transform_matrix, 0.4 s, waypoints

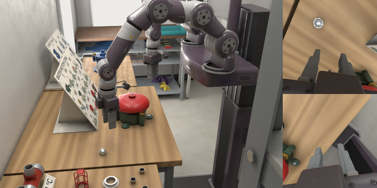R 286 -125 993, 0 0 -100, -69 -73 0, 34. L 513 275 965, 0 -1 -100, 40 -91 1, 42. Base. Camera 487 1242 1545, -9 -90 -43, -99 11 -1
right matrix: 0.726 -0.687 0.004 0.286 -0.687 -0.726 -0.003 -0.125 0.005 0.000 -1.000 0.993; gripper: 0.034
left matrix: 0.914 0.405 0.002 0.513 0.405 -0.914 -0.011 0.275 -0.003 0.011 -1.000 0.965; gripper: 0.042
base: 0.000 0.000 0.000

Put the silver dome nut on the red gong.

right matrix: 0.726 -0.687 0.003 0.286 -0.687 -0.726 -0.004 -0.124 0.004 0.001 -1.000 0.993
left matrix: 0.765 0.644 0.007 0.545 0.644 -0.765 -0.001 0.336 0.005 0.005 -1.000 0.917
